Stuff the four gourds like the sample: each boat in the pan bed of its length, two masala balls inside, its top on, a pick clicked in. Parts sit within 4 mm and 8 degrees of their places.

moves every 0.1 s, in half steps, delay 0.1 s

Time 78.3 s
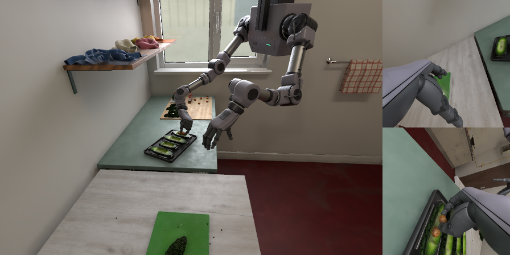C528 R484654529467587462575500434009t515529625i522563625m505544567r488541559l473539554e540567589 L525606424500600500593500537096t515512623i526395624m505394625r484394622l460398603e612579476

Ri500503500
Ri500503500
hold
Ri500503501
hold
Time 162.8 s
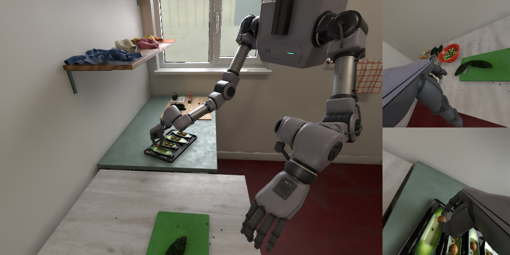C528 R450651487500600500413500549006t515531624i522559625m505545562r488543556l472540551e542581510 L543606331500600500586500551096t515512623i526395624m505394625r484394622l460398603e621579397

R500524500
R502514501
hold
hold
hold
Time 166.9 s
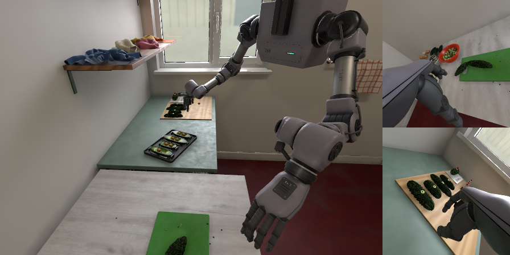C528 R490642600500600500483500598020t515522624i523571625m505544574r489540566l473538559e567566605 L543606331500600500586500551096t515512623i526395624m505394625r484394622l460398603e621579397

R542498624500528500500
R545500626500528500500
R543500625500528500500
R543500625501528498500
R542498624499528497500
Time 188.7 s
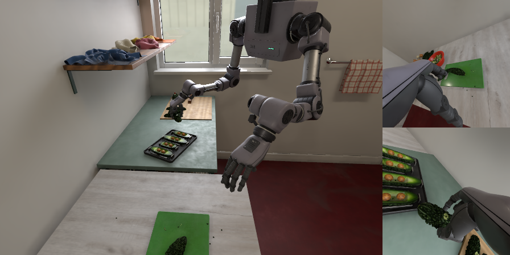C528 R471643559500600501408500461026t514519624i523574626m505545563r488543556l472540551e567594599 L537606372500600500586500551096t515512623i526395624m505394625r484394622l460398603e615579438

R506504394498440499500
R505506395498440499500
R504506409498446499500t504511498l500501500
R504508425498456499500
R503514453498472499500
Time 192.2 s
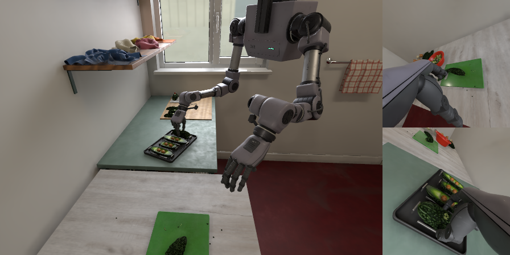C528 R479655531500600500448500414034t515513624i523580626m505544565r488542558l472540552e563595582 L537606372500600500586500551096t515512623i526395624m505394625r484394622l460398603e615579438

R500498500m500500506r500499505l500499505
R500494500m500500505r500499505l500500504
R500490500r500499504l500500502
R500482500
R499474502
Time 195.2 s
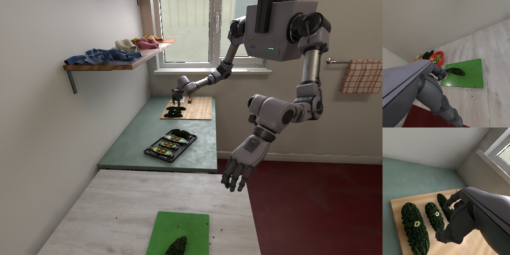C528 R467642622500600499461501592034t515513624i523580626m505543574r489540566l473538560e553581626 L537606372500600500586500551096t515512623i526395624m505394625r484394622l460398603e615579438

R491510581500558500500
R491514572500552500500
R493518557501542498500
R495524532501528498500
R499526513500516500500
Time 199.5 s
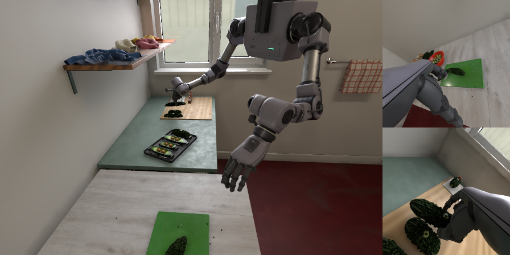C528 R464645628500600500477500597025t514519624i523574625m505543565r488541557l473539553e549582623 L537606372500600500586500551096t515512623i526395624m505394625r484394622l460398603e615579438

R500486397500438500500
R499492394500436500500m500501499r500502499l500501499
R499498394498438499500
R499500394497438501500
R499500394499438502500
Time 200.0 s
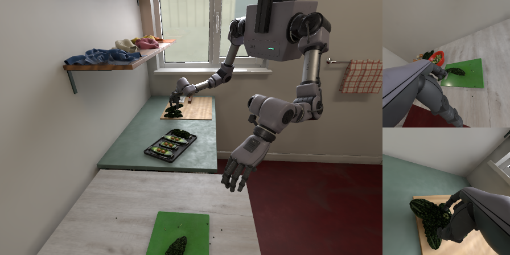C528 R464643601501600500429500570026t514519624i523574625m505544563r488543556l472540552e558588613 L537606372500600500586500551096t515512623i526395624m505394625r484394622l460398603e615579438

R499500394499438502500
R498500396498438499500
R497500397498438499500
R499500398497438501500
R500500397497440501500
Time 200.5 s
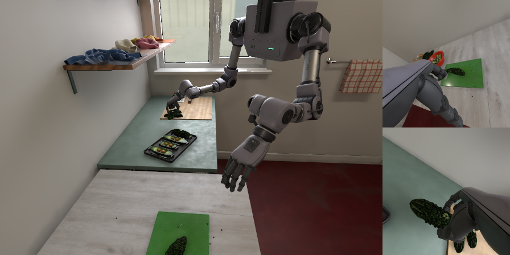C528 R464643574500600501402500521026t514519624i523574625m505544563r488543556l472540552e563593600 L537606372500600500586500551096t515512623i526395624m505394625r484394622l460398603e615579438

R499502394497438501500
R496502395498438499500
R498500396498438499500
R498500396498438499500
R500502397498438499500
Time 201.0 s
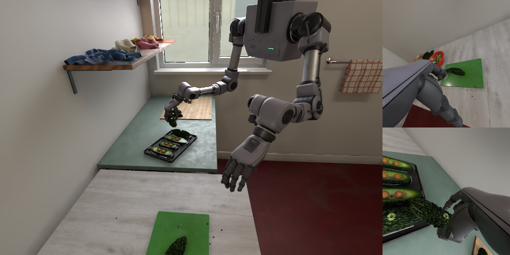C528 R463643547500600501406501466026t514519624i523574625m505544563r488543556l472540552e561595585 L537606372500600500586500551096t515512623i526395624m505394625r484394622l460398603e615579438

R497502393498436499500
R498502396498440499500
R500502397498440499500
R500506411498448499500
R499508429498456499500
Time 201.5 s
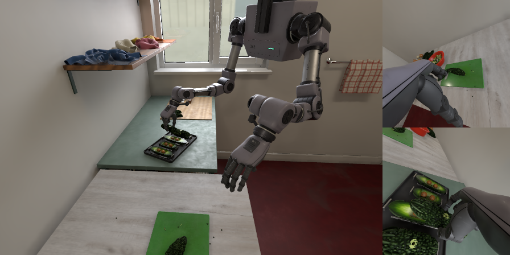C528 R463644520500600501436500423026t514519624i523574625m505544563r488543556l472540552e551592570 L537606372500600500586500551096t515512623i526395624m505394625r484394622l460398603e615579438

R499514452498472499500
R499516471498484499500
R502512489
R501504498
hold
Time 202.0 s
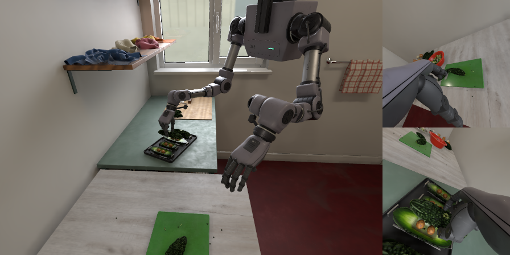C528 R463647513500600500448500414026t514519624i523574625m505544563r488543556l472540552e547590565 L537606372500600500586500551096t515512623i526395624m505394625r484394622l460398603e615579438

R500500500
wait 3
R510506503
R521510508
R530514512
R530516512
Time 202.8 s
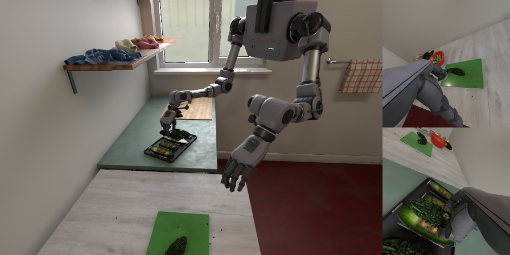C528 R467649514500600500448500415026t514519624i523574625m505544563r488543556l472540552e551591567 L537606372500600500586500551096t515512623i526395624m505394625r484394622l460398603e615579438

R523522509
R514526504t503511498m500501500l500501499
R506526501
R502520501
hold
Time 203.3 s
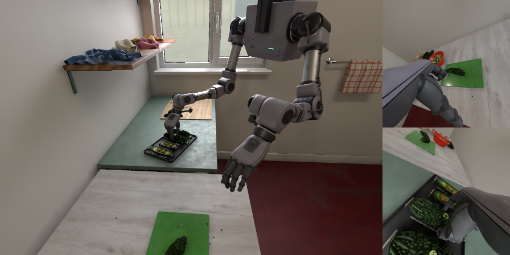C528 R470655516500600500448500415026t515519624i523574625m505545563r488543556l472541551e554592568 L537606372500600500586500551096t515512623i526395624m505394625r484394622l460398603e615579438

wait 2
Rt501509499i499492499
Rt501503500i500497500
Rt500499500i500501500
hold
Rt500499500
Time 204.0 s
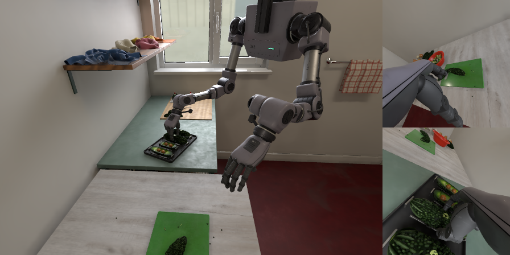C528 R470655516500600500448500415029t515517624i523576626m505545563r488543556l472541551e553592568 L537606372500600500586500551096t515512623i526395624m505394625r484394622l460398603e615579438

Ri500501500
Rt500497500i500503500
Ri500503500
Rt500497500m500500501r500499501l500499501
Rm500499505r500498505l500499504
Rm500498507r500497506l500499504
R500496500m500498508r500498507l500499504
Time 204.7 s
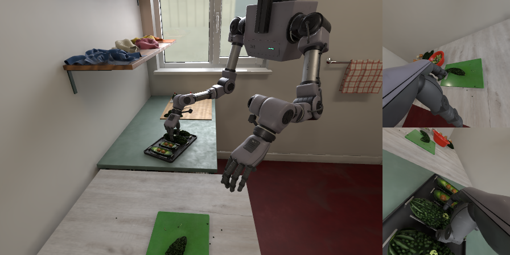C528 R470655516500600500448500415034t515513624i523579626m505544566r488541559l472540553e553592568 L537606372500600500586500551096t515512623i526395624m505394625r484394622l460398603e615579438

R500490500m500500506r500499505l500499504
R500482500r500500504l500499504
R500474500l500499503
R499462509m500500501
R497454524502498501500
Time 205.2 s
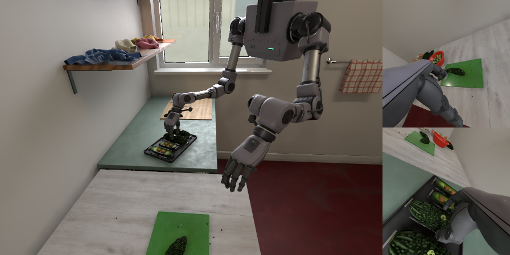C528 R470651516500600500448500415034t515513624i523579626m505544573r489540566l473538559e554593569 L537606372500600500586500551096t515512623i526395624m505394625r484394622l460398603e615579438

R496458561501492503500
R494470595501488503500
R493482620502486504500
R491490630502486504500
R490496632502484504500
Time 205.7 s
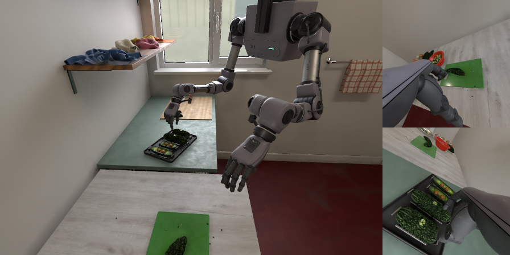C528 R469642537497600501455500411034t515513624i523579626m505544574r489540566l473538559e553593593 L537606372500600500586500551096t515512623i526395624m505394625r484394622l460398603e615579438

R489498634502484504500
R490500632501484503500
R491500635501484503500
R490500632502486504500
R489500629502486504500
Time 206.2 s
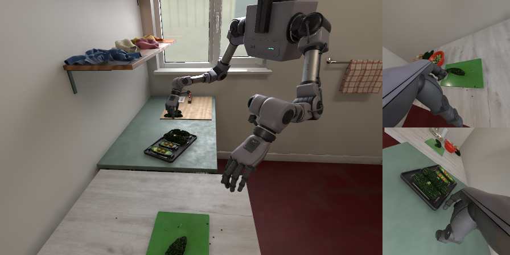C528 R466642571493600502469500405034t515513624i523579626m505544574r489540566l473538559e547578629 L537606372500600500586500551096t515512623i526395624m505394625r484394622l460398603e615579438

R492502633500484504500
R491502630500484504500
R491504630501486503500
R491506630501486503500
R492512612500486504500
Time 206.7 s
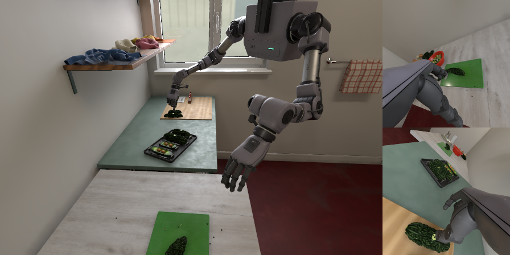C528 R464642606489599502482500402034t515513624i523579626m505544574r489540566l473538559e540556647 L537606372500600500586500551096t515512623i526395624m505394625r484394622l460398603e615579438

R493520596500488504500
R495528558501492503500
R499532528
R500522507
R502510501
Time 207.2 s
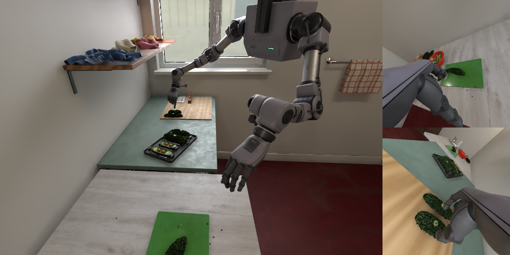C528 R462648623486599501489499401034t515513624i523579626m505544574r489540566l473538559e537557645 L537606372500600500586500551096t515512623i526395624m505394625r484394622l460398603e615579438

hold
hold
hold
hold
hold
R497514501t500498500i500502500
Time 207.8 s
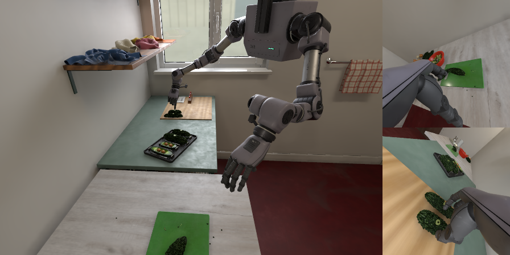C528 R462649623486599502489500401034t515513624i523579626m505544574r489540566l473538559e537558644 L537606372500600500586500551096t515512623i526395624m505394625r484394622l460398603e615579438

R495528501500498500500
R493540500
R493542500
R495536501
R497528501
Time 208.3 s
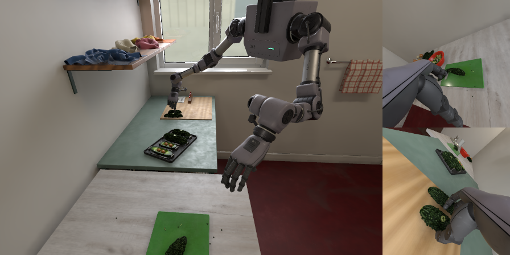C528 R461658624486599501490500401036t515511624i524581626m505544574r489540566l473538559e533565635 L537606372500600500586500551096t515512623i526395624m505394625r484394622l460398603e615579438

hold
R500504500
hold
R500502500
hold
Rt500502500i500498500
Rt500505500i499495500
Rt500505500
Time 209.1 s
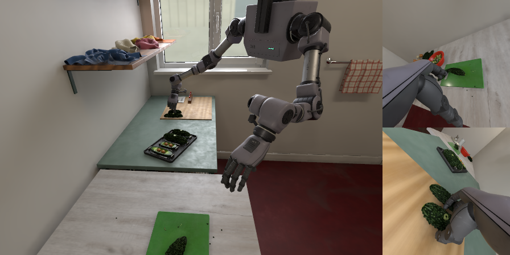C528 R461659624486599501490500401034t515513624i524581625m505544574r489540566l473538559e532566633 L537606372500600500586500551096t515512623i526395624m505394625r484394622l460398603e615579438

Rt500504500
Rt500503500i499495500
Rt500503500
Rt500503500i499495500
Rt500504500i499495500
Rt501500500i500499500
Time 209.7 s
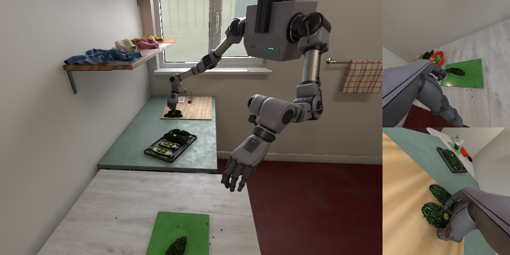C528 R461659623486599501490500401027t515518624i523577626m505544574r489540566l473538559e532566633 L537606372500600500586500551096t515512623i526395624m505394625r484394622l460398603e615579438

Rt501504499i500494499m500500499r500500499
Rt501508499i499490498m500500497r500500497l500500497
Rt500511499i499488498
R502500501m500500497r500500497
R503484502t501511498i499488498m500500497r500500497l500500498
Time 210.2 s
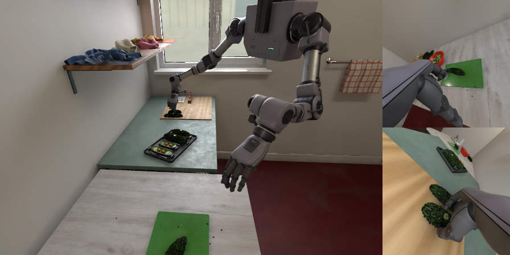C528 R461659624486599501490500401025t514520624i523575625m505544571r489540563l473538556e532566633 L537606372500600500586500551096t515512623i526395624m505394625r484394622l460398603e615579438

R504464498m500500497l500500498
R505442480500504500500m500500497r500500497l500500498
R505432454500508500500
R504442416498510499500m500500497r500501497l500501498
R499462387498510499500
